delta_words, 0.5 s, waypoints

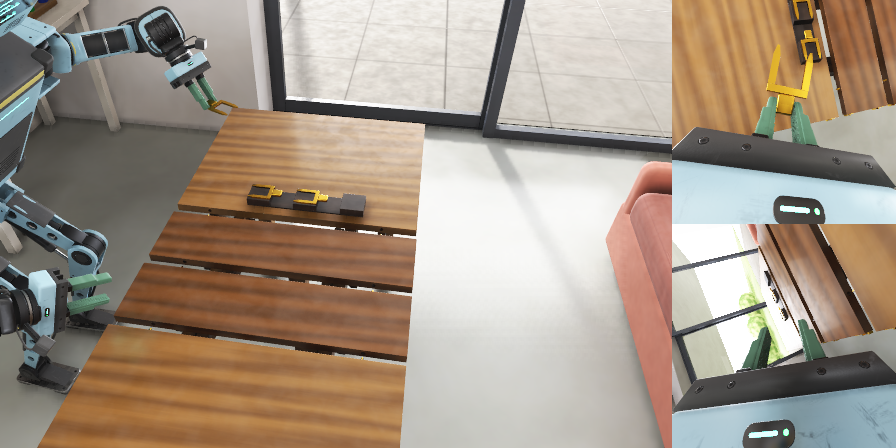R -440 781 655, 67 38 63, -28 93 -26, 39. L -343 752 1282, 49 82 -31, -53 0 -85, 21. Base. Camera 1691, 0 68 73, 100 0 0

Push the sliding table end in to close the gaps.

R right 0 tipaway 0 L up 1 cw 1 close 21 B494449514
